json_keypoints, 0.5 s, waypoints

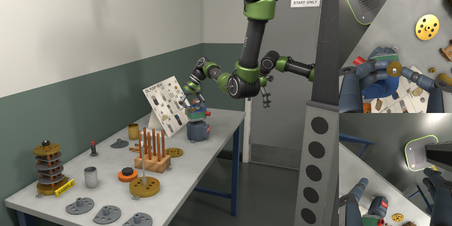R 368 -142 202, 1 0 -100, -98 18 0, 120, tips 0 -69 145, 12 68 147, -12 68 146. L 526 173 179, 0 0 -100, 39 92 0, 20, tips 0 18 129, 12 -21 130, -12 -19 130. Base. Camera -648 1112 646, 79 -54 -30, -57 -82 -3
{"right": {"points": [367.6, -142.2, 321.9, 437.1, -154.4, 202.2, 299.4, -129.6, 201.5], "thumb": [0.0, -69.3, 144.9], "index": [11.5, 67.7, 146.5], "middle": [-11.5, 67.6, 146.5]}, "left": {"points": [526.4, 173.3, 298.7, 534.2, 191.8, 178.7, 518.8, 154.8, 178.7], "thumb": [0.0, 17.6, 128.9], "index": [11.5, -20.7, 130.5], "middle": [-11.5, -18.6, 130.0]}, "base": [0.0, 0.0, 0.000]}

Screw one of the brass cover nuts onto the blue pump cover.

{"right": {"points": [367.3, -142.6, 321.9, 436.9, -154.7, 202.3, 299.1, -129.9, 201.5], "thumb": [0.0, -69.3, 145.0], "index": [11.5, 67.4, 146.6]}, "left": {"points": [526.1, 171.6, 299.1, 534.0, 182.6, 179.2, 518.4, 162.5, 179.0], "thumb": [0.0, -2.4, 114.9], "index": [11.5, -3.7, 121.5], "middle": [-11.5, -3.5, 122.0]}, "base": [0.0, 0.1, 0.000]}
